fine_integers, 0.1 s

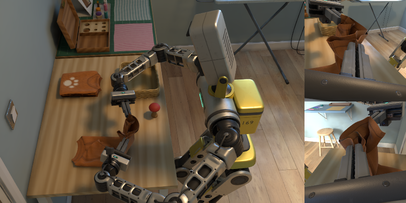R 418 -59 184, -22 97 -10, 95 24 19, 3. L 432 91 183, -39 -91 -10, -90 40 -18, 3. Base. Camera 381 918 1271, -5 -69 -72, -100 7 0
41754,-5864,18448,-9906,-15134,-11329,259,43179,9063,18258,8369,-15605,10034,298,0,0,0

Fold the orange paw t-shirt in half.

41731,-5861,18439,-9887,-15166,-11332,422,43167,9060,18255,8367,-15610,10035,500,-4,0,0
